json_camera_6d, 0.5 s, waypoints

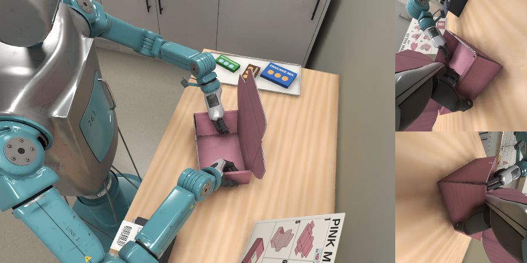R 117 157 902, 69 48 53, -1 -74 68, 3, tips 14 42 124, 20 60 123, 4 60 123. L 87 -32 1022, 37 46 81, -13 -84 53, 46, tips 15 -19 125, 21 -81 125, 4 -78 125. Base. Camera 848, 0 -58 -81
{"right": {"position": [0.117, 0.157, 0.902], "rotation": [-0.720, 0.472, 0.509, -0.005, -0.737, 0.676], "gripper": 0.003, "thumb": [0.014, 0.042, 0.124], "index": [0.020, 0.060, 0.123], "middle": [0.004, 0.060, 0.123]}, "left": {"position": [0.087, -0.032, 1.022], "rotation": [-0.919, 0.306, 0.249, -0.133, -0.836, 0.533], "gripper": 0.046, "thumb": [0.015, -0.019, 0.125], "index": [0.021, -0.081, 0.125], "middle": [0.004, -0.078, 0.125]}, "base": [0.000, 0.000, 0.000]}

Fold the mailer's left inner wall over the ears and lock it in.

{"right": {"position": [0.115, 0.165, 0.909], "rotation": [-0.722, 0.477, 0.501, -0.007, -0.730, 0.684], "gripper": 0.000, "thumb": [0.019, 0.074, 0.107], "index": [0.020, 0.049, 0.118], "middle": [0.005, 0.054, 0.121]}, "left": {"position": [0.091, -0.028, 1.041], "rotation": [-0.903, 0.341, 0.263, -0.135, -0.804, 0.579], "gripper": 0.038, "thumb": [0.015, -0.027, 0.125], "index": [0.021, -0.081, 0.125], "middle": [0.004, -0.077, 0.125]}, "base": [0.000, 0.000, 0.000]}
